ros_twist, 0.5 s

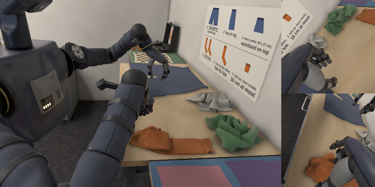R 404 60 239, 0 0 -100, 2 100 0, 67, tips 15 -9 123, 15 103 124, 6 43 74, -10 40 66, -21 39 60. L 440 348 304, 0 0 -100, -100 10 0, 35, tips 15 -22 124, 21 -72 125, 4 -72 125, -12 -72 122, -28 -74 110. Base. Camera 511 -482 624, -16 88 -45, 98 19 4

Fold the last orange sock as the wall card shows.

right_twist: {linear: {x: -0.005, y: 0.000, z: -0.033}, angular: {x: 0.00, y: 0.00, z: 0.04}}
right_gripper: {position: 0.025}
right_thumb: {thumb_x: 0.000, thumb_y: 0.038, thumb_z: 0.000}
right_index: {index_x: 0.000, index_y: -0.034, index_z: 0.000}
right_middle: {middle_x: 0.000, middle_y: 0.000, middle_z: 0.000}
right_ring: {ring_x: 0.000, ring_y: 0.000, ring_z: 0.000}
right_little: {little_x: 0.000, little_y: 0.000, little_z: 0.000}
left_twist: {linear: {x: 0.000, y: 0.000, z: 0.000}, angular: {x: 0.00, y: 0.00, z: 0.00}}
left_gripper: {position: 0.036}
left_thumb: {thumb_x: 0.000, thumb_y: 0.000, thumb_z: 0.000}
left_index: {index_x: 0.000, index_y: 0.000, index_z: 0.000}
left_middle: {middle_x: 0.000, middle_y: 0.000, middle_z: 0.000}
left_ring: {ring_x: 0.000, ring_y: 0.000, ring_z: 0.000}
left_little: {little_x: 0.000, little_y: 0.000, little_z: 0.000}
cmd_vel: {linear: {x: 0.000, y: 0.000}, angular: {z: 0.000}}
